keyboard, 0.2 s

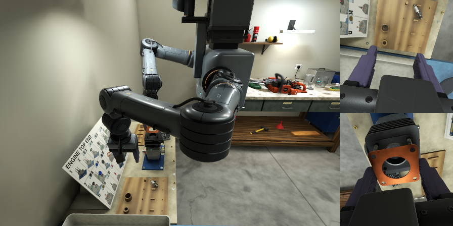R -100 533 838, 0 99 13, -100 0 2, 71. L -164 469 511, 1 97 26, 100 -1 -2, 62. Base. Camera 772, 0 46 89, 100 0 0

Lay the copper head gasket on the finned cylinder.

R> a1 f8 w1 k1 x4
